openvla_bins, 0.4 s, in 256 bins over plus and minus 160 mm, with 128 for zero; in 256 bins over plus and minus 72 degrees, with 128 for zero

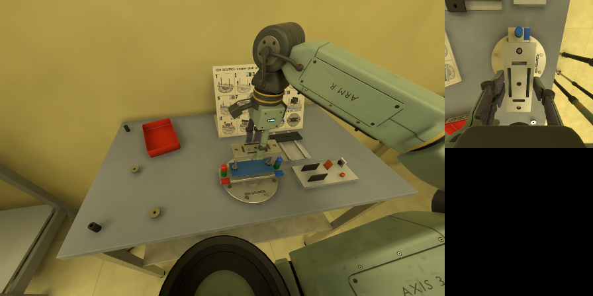R 98 -4 444, 0 71 71, 16 70 -70, 52. Base. Head 2 45. Camera 1329, 0 -70 -71

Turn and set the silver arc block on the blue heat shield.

128 131 130 128 128 128 93 128 128 128 128 128
